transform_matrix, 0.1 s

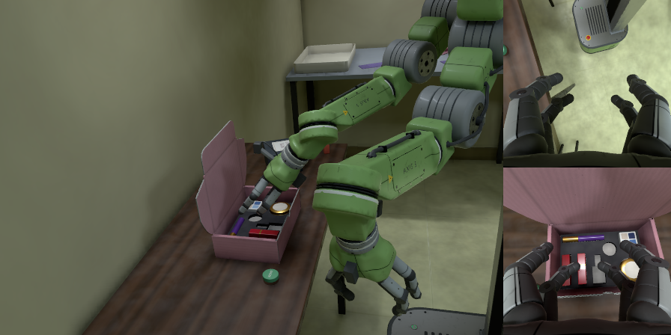R 529 169 116, 64 -3 -77, -5 -100 0, 100, tips 18 -59 147, 18 57 147, -18 25 147, -18 -19 147. L 242 472 143, -9 -35 -93, -96 26 0, 95, tips 19 67 147, 18 -44 147, -18 -29 146, -18 49 146. Base. Camera 200 1069 673, 31 -84 -44, -95 -29 -12
right matrix: 0.770 -0.047 0.637 0.529 -0.035 -0.999 -0.031 0.169 0.637 0.001 -0.771 0.116; gripper: 0.100; thumb: 0.018 -0.059 0.147; index: 0.018 0.057 0.147; middle: -0.018 0.025 0.147; ring: -0.018 -0.019 0.147
left matrix: -0.247 -0.965 -0.089 0.242 -0.901 0.262 -0.345 0.472 0.356 -0.005 -0.934 0.143; gripper: 0.095; thumb: 0.019 0.067 0.147; index: 0.018 -0.044 0.147; middle: -0.018 -0.029 0.146; ring: -0.018 0.049 0.146
base: 0.000 0.000 0.000

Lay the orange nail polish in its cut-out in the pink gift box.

right matrix: 0.781 -0.090 0.618 0.528 -0.088 -0.996 -0.032 0.160 0.618 -0.029 -0.785 0.117; gripper: 0.077; thumb: 0.018 -0.041 0.147; index: 0.018 0.048 0.147; middle: -0.018 0.036 0.147; ring: -0.018 -0.037 0.147
left matrix: -0.247 -0.965 -0.088 0.242 -0.901 0.262 -0.346 0.472 0.357 -0.006 -0.934 0.143; gripper: 0.096; middle: -0.018 -0.030 0.146
